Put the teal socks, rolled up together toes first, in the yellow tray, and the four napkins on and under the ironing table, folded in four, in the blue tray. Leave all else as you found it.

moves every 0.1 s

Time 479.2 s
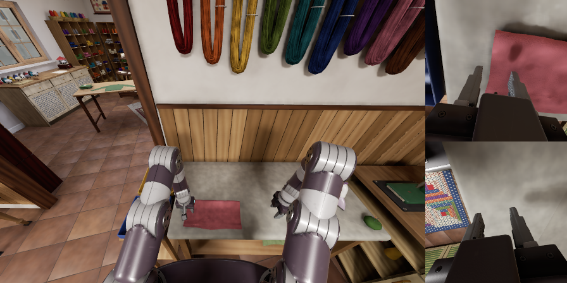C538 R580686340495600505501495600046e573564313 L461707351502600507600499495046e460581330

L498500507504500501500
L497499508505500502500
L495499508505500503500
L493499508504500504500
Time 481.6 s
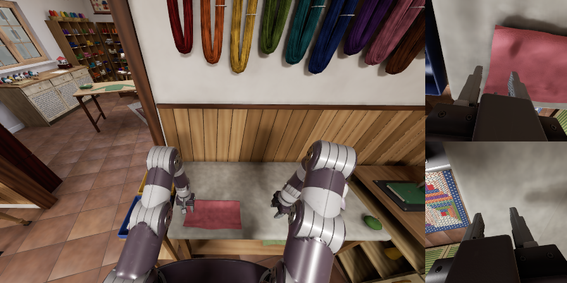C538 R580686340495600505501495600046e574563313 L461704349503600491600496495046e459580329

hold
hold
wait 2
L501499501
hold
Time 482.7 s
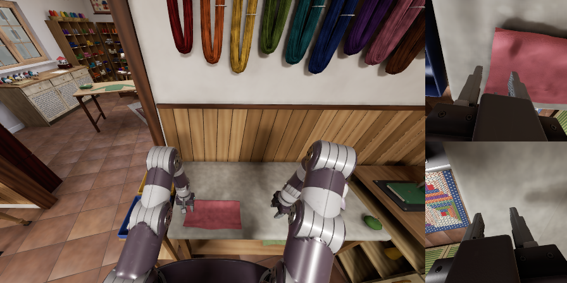C538 R580686340495600505501495600046e573563313 L461705350503600492600496495046e458581330

L501506498502500500500
L501506499503500500500
L501505499
L501505499502500500500
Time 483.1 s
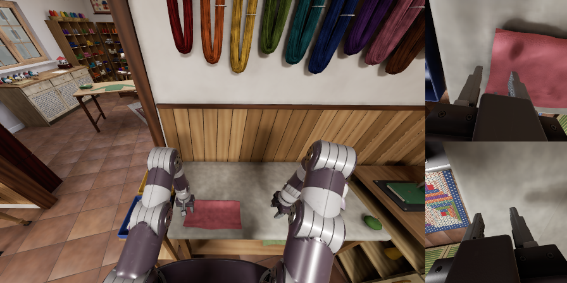C538 R580686340495600505501495600046e574563313 L461707349503600495600496495046e458582330

L501506499503500500500
L500506498
L501506499
L501506499
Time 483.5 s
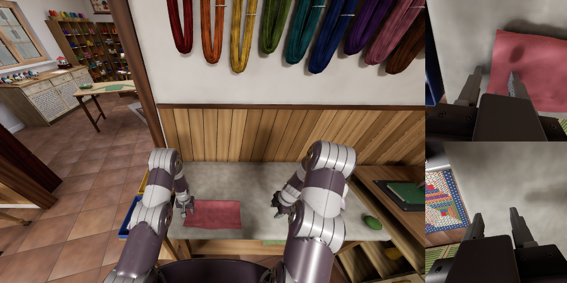C538 R580686340495600505501495600046e574563313 L461710350504600497600496494046e459584331

L501505499
L501500499
hold
hold
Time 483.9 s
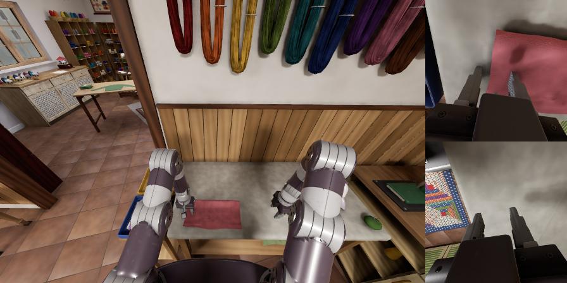C538 R580686340495600505501495600046e573563314 L461711350503600497600497494046e458585331

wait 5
L501501499
hold
L501502499500500500497
L502502499
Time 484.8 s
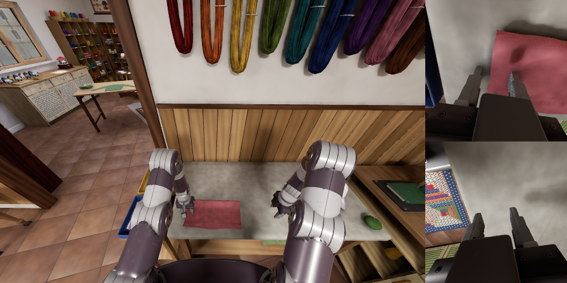C538 R580686340495600505501495600046e573563314 L461711350503600498600497495044e458585332

L504502499500500500493
L506502498
L506501498500501499493
L506501499
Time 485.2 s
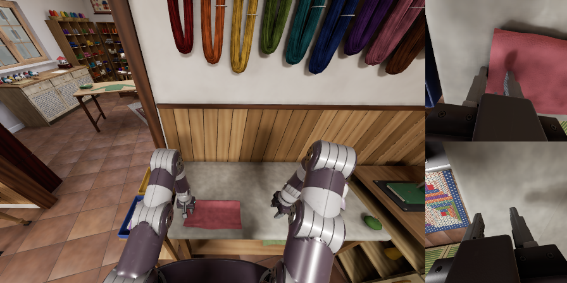C538 R580686340495600505501495600046e574563314 L462711349503600498600497494031e460585331

L505501499500500498494
L506501499
L505501498500500498494
L506501498
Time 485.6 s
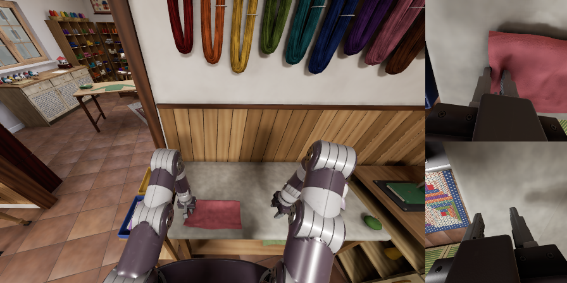C538 R580686340495600505501495600046e574563314 L464711350505600498600495494020e460585331

L506501498499500498494
L506502498499500498500
L505502498500501497495
L505501498500501497500
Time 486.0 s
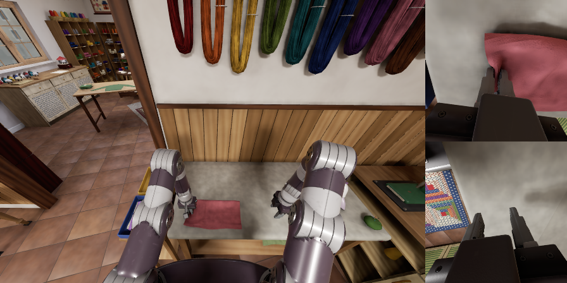C538 R580686340495600505501495600046e574563314 L465711350508600498600492494010e460585331

L504501498499500497497
L504502498499500497500
L503501498500500496497
L503502498
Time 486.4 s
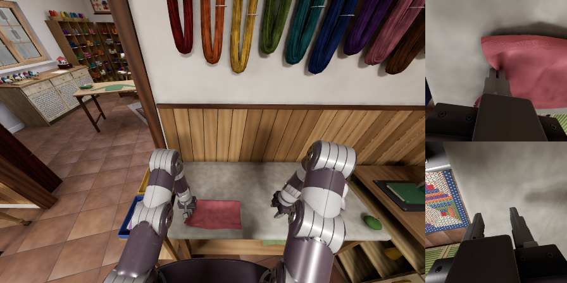C538 R580686340495600505501495600046e574563314 L466711349511599497599488494003e458585332

hold
hold
hold
L505491498501500501504
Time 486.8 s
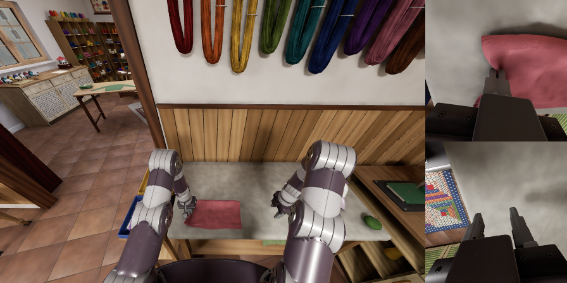C538 R580686340495600505501495600046e574563314 L466710349513599497599487495003e458585332

L509481498501500502500
L510477498501500502500
L510477498501500503500
L512477498501500504500
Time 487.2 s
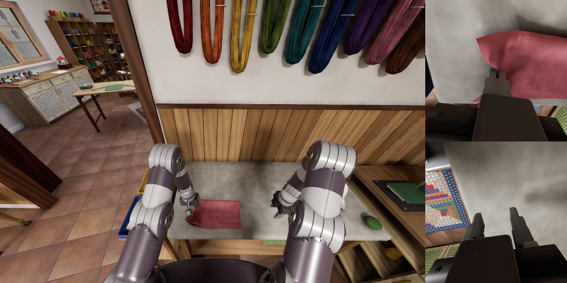C538 R580686340495600505501495600046e573563313 L470700349509600499599491494003e462577327

L517479497501500505500
L519479498500500505500
L520479499500500505500
L519478499500500505500
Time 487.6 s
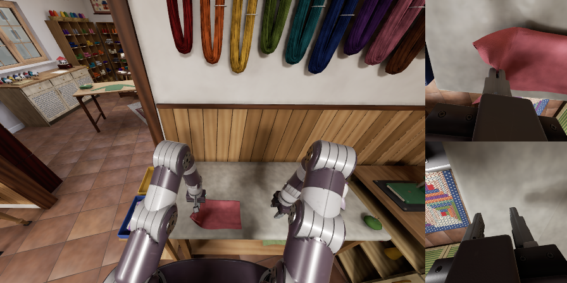C538 R580686340495600505501495600046e573563313 L476692349502600500600498494003e469569322

L520479498500500506500
L522485498501500506500
L525491498502499505500
L527494497502499505500
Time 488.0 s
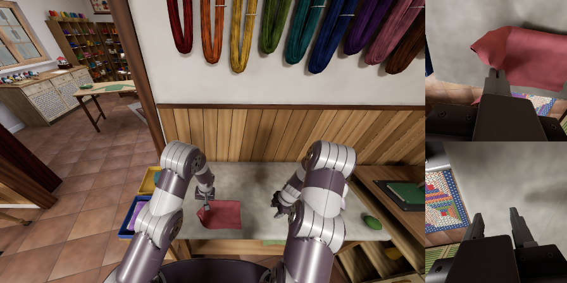C538 R580686340495600505501495600046e573563314 L487685349493600502600507495003e477566316

L527494497501500505500
L527494498501500505500
L525494498502500505500
L516496498
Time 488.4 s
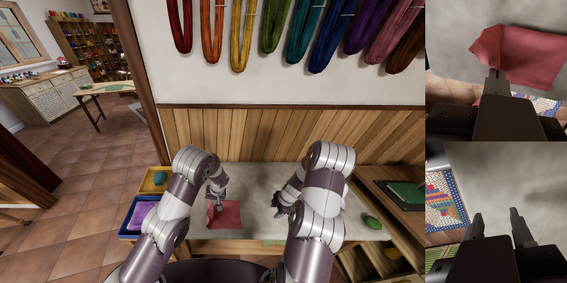C538 R580686340495600505501495600046e573563314 L497682349485599504599515495003e486567312

hold
hold
hold
hold
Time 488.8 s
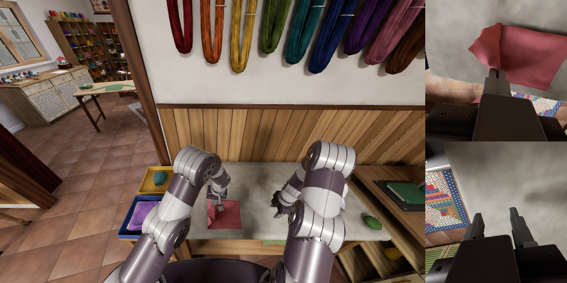C538 R580686340495600505500495600046e573563314 L497682349485599504599515495003e487567312

L502500498
hold
hold
hold
Re497501509 L511504498501500502500e508508508
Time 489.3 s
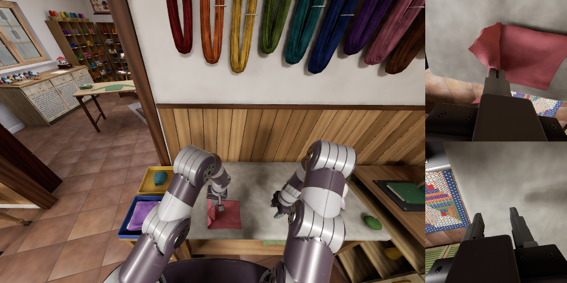C538 R580686340495600505501495600046e573563314 L498682348485599504599515495003e487567312

L522507498501500504500
L527509498501501505500
L527509497501501505500
L525508497501500505500
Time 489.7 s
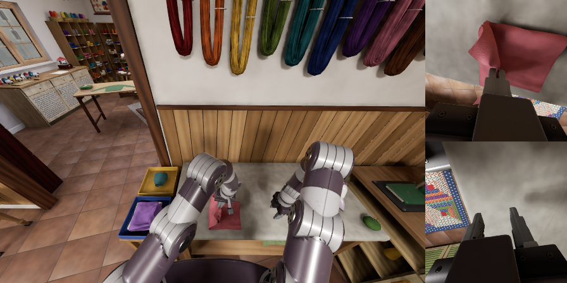C538 R579688340495600505501495600046e573565315 L507687348478597505597522494003e495574311

R500501497 L524509497501500505500
L522512498501500504500
L519514498501500503500
L517516498501500502500
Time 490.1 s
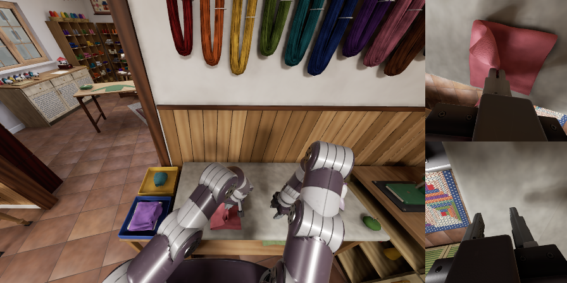C538 R579688340495600505501495600046e573565315 L516692348472596506596529495003e503583310

L517517498501501502500
L517517498500500503500
L517516499500500503500
L515518499
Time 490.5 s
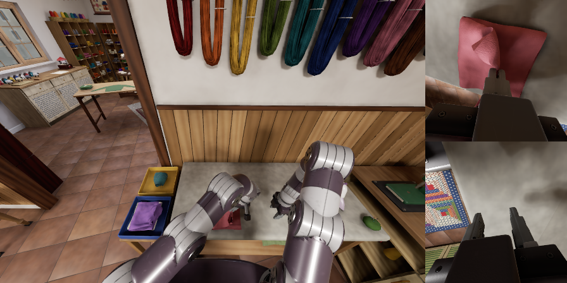C538 R579688340495600505501495600046e573565315 L523699348468594507594533495003e508594309

L513520498501500501500
L512521498501500501500
L511519499
L507511499
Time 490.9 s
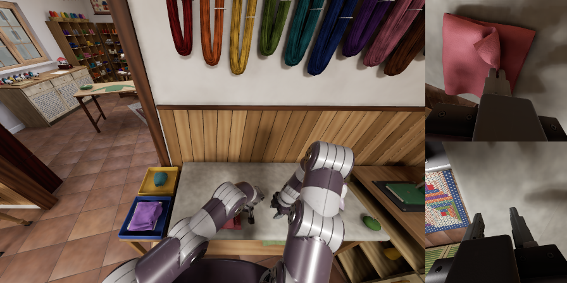C538 R579688340495600505501495600046e573565315 L528707347466594507594534495003e511605309

L503504499
hold
hold
hold
L504502499500500499490
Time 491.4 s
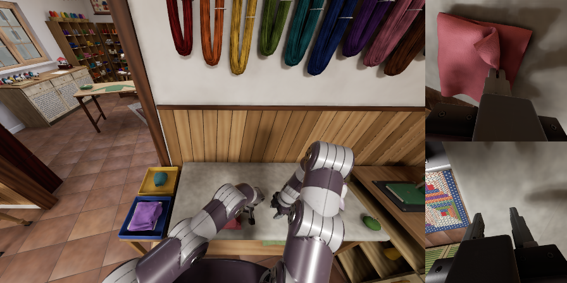C538 R579688340495600505501495600046e573565315 L529708347467594507594534495003e512606309

L507505499500500497519
L509505499499500494500
L511503499499500491540
L514501499500500489500
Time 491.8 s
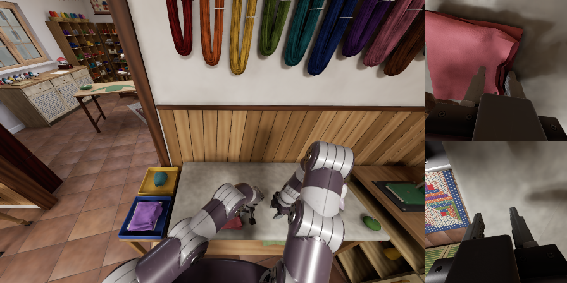C538 R579688340495600505501495600046e573565315 L532710347474596506596526495049e511606309

L515501498500500488500
L510501498499500491500
L504500499500500495500
L501500499500500498500
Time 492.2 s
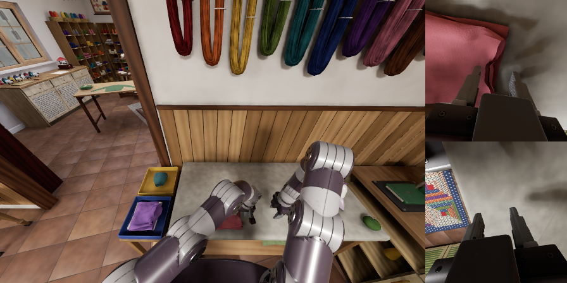C538 R579688340495600505501495600046e573565315 L536710347487599506599513495050e510603310

hold
L501500498
hold
L502500498500500499500
L507500498499500493500
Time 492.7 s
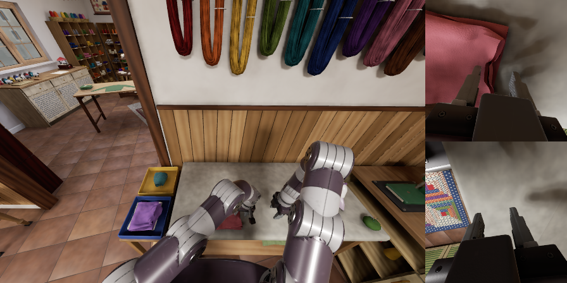C538 R579688340495600505501495600046e573565315 L537710347488599506599512494050e510602310

L511500498498500488500
L511501499498500490500
L509502499499500494500
L509502499500500496500
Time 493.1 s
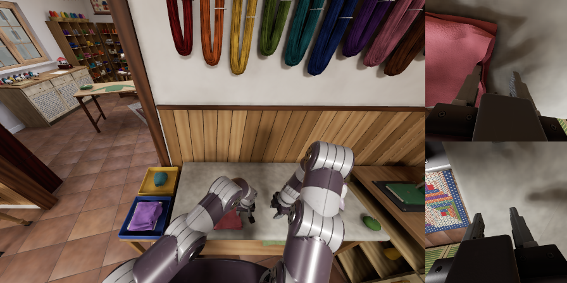C538 R579688340495600505501495600046e574565315 L541710347502600503600498494050e508600312

L509503498500500497500
L508504498500500498500
L506504499
L505502499
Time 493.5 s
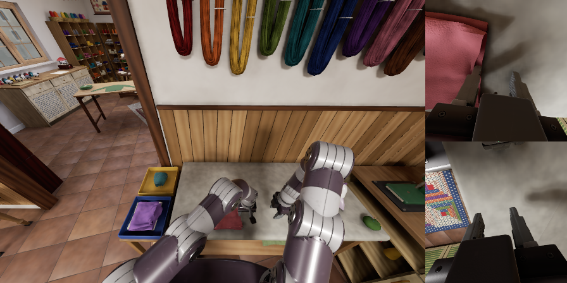C538 R579688340495600505501495600046e573565315 L544712347505600503600495494050e509602312

L505501499
L504501498
L504499498
L503493499
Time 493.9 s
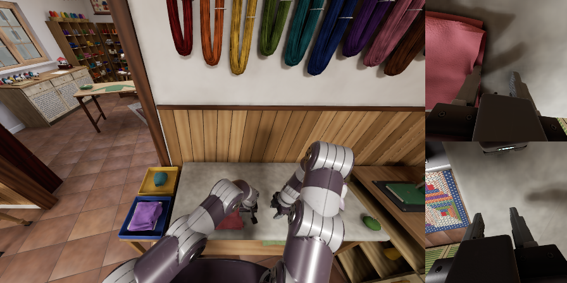C538 R579688340495600505501495600046e573565315 L545712347505600503600495494050e509603311

L501486499
L499482499
L496483499
L485489499
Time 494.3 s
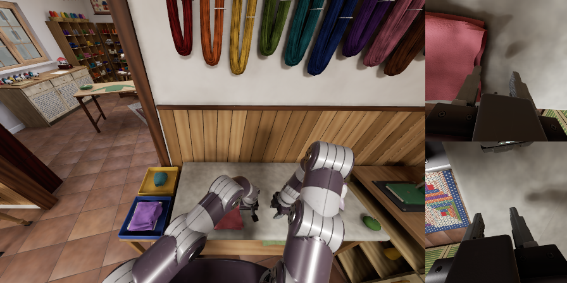C538 R579688340495600505501495600046e573565315 L545705347505600503600495494050e508596311

L472495500499500500500
L466498500
L464499500499500500500
L465499500498500500500
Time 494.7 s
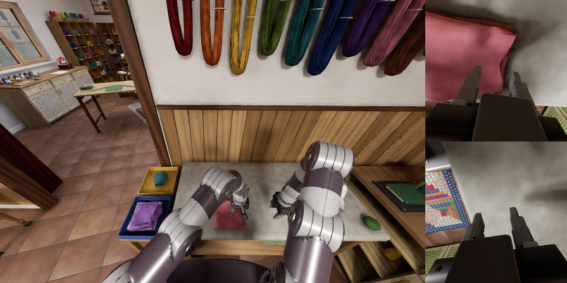C538 R579688340495600505500495600046e573565315 L531703347506600502600494494050e502589314

L465499500
L465499499499500501500
L465498499
L465499500499500501500
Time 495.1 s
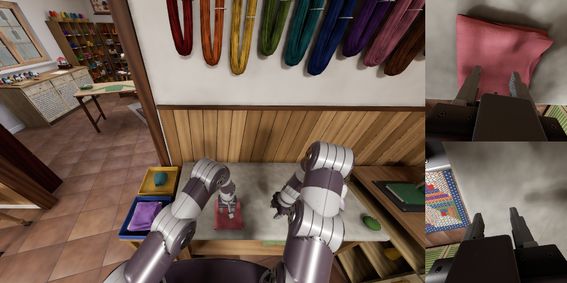C538 R579688340495600505500495600046e574565315 L515702348506600500600494494050e494583318

L466499500
L466498500499500501500
L468499499498500501500
L480503499
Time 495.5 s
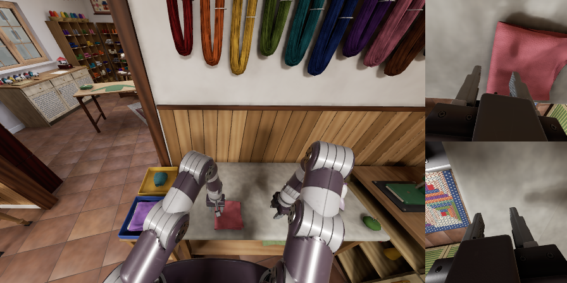C538 R580688340495600505500495600046e574565315 L501702348506600498600494494050e485580322

L494508499
L501510499
L502510498
hold
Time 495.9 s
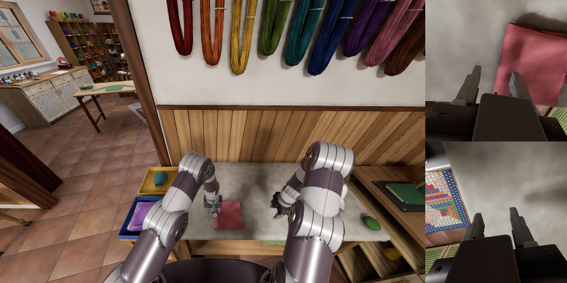C538 R580688340495600505501495600046e574565315 L499705348506600497600494494050e485583324

L501502499
hold
hold
hold
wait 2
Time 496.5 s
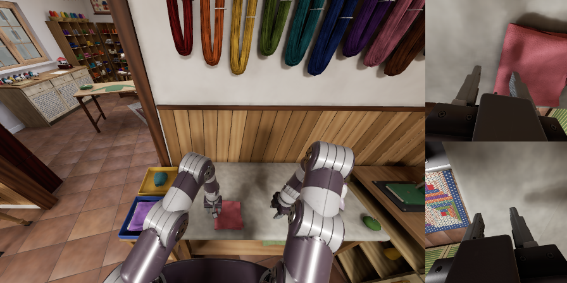C538 R580688340495600505501495600046e574565315 L499706348506600497600494494050e485584324

L501500500
hold
hold
hold
L503501499
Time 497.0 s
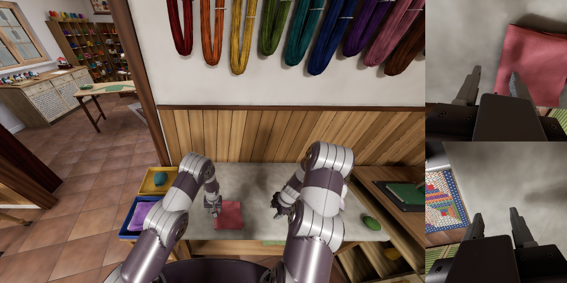C538 R580688340495600505501495600046e574565315 L499706348506600497600494494050e485584324

L504503499
L504504498
L504504498501500500500
L505504499
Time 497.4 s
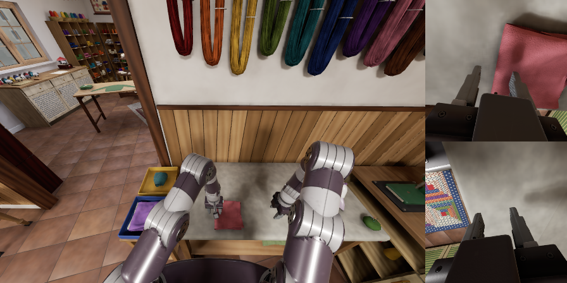C538 R580688340495600505501495600046e574565315 L500708348506600498600494494050e486585324

L505505499
L505505499
L505504499
L504504499
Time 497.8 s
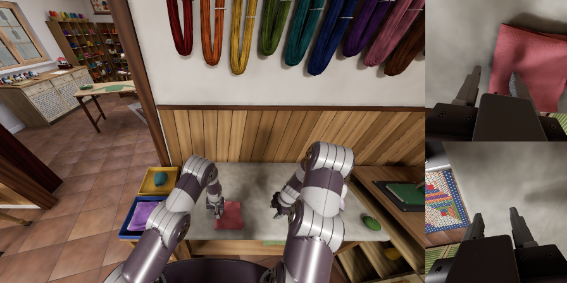C538 R580688340495600505501495600046e574565315 L502710348506600498600494494050e487587324

L502505499
L501506499
L501506499
L501506499
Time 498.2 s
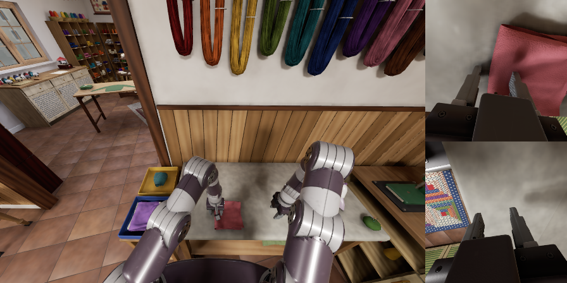C538 R580688340495600505501495600046e574565315 L502712348506600498600494494050e488589324

L501506499
L501500499
hold
hold
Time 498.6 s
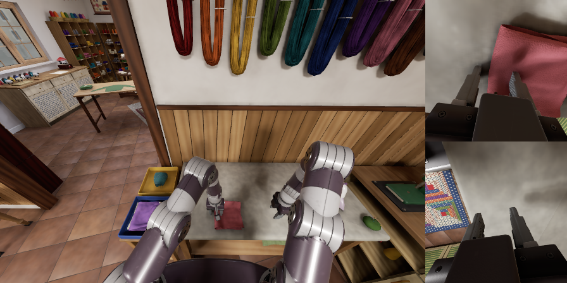C538 R580688340495600505501495600046e574565315 L502712348506600498600494494050e488590325

hold
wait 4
L501501499
L501502499
L501503498500500500497
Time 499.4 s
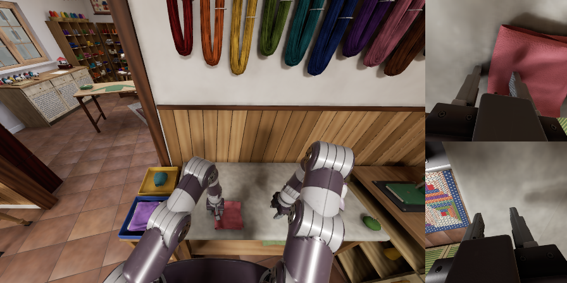C538 R580688340495600505501495600046e574565315 L502712348506600498600494494050e488590325

L502502498
L504502498500500499495
L506502498
L506502498500500499495
